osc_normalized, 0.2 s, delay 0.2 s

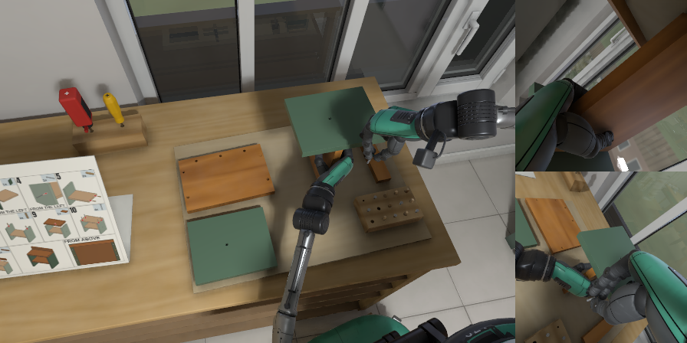R 475 -31 270, -1 0 -100, 91 42 -1, 1, tips 15 38 124, 23 52 126, 7 55 125, -9 40 65, -22 39 58. L 605 -13 150, 99 -16 6, 16 99 1, 14, tips 15 -31 124, 21 -60 126, 4 -61 125, -12 -60 122, -28 -59 110. Base. Camera 206 349 880, 46 -20 -87, -39 -92 1

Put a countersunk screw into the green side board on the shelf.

[0.206, 0.038, 0.110, 0.000, 0.000, 0.000, 1.00, 0.000, 0.000, 0.000, 0.000, 0.000, 0.000, 0.000, 0.000, 0.000, 0.000, 0.000, 0.000, 0.000, 0.000, 0.000, 0.000, 0.000, 0.000, 0.000, 0.000, 0.000, 1.00, 0.000, 0.000, 0.000, 0.000, 0.000, 0.000, 0.000, 0.000, 0.000, 0.000, 0.000, 0.000, 0.000, 0.000, 0.000, 0.000, 0.000, 0.000]
